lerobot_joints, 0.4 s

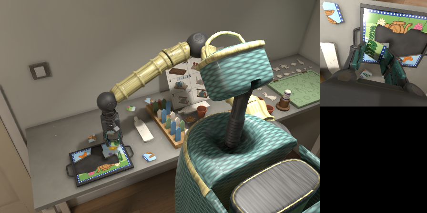R joints 110 6 72 105 107 71 -71, 569 215 109, 0 -1 -100, 26 96 -1, 49. Torso joints 637. Base. Camera -345 460 1057, 68 -37 -63, -49 -87 -1
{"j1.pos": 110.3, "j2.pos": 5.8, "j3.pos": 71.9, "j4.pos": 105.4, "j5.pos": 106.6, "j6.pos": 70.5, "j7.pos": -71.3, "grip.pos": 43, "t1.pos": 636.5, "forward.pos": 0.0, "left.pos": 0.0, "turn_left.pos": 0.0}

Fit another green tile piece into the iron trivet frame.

{"j1.pos": 106.4, "j2.pos": -5.9, "j3.pos": 72.6, "j4.pos": 94.5, "j5.pos": 105.6, "j6.pos": 70.5, "j7.pos": -75.5, "grip.pos": 36, "t1.pos": 636.5, "forward.pos": 0.1, "left.pos": 0.0, "turn_left.pos": 0.0}
